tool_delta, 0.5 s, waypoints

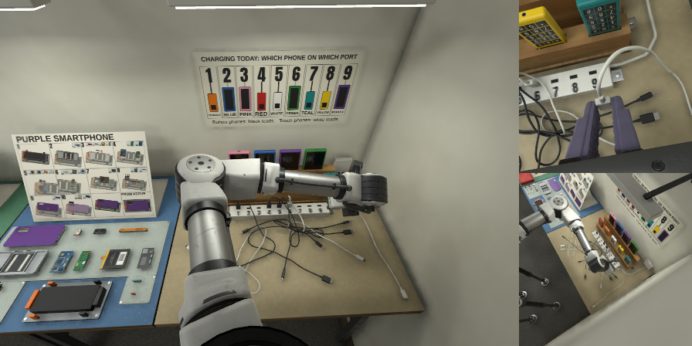R 237 592 479, -2 85 53, 100 0 5, 15. Base. Head -3 44. Camera 724, 0 69 72, 100 0 0

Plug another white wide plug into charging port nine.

R522481581500529500486 B500500500
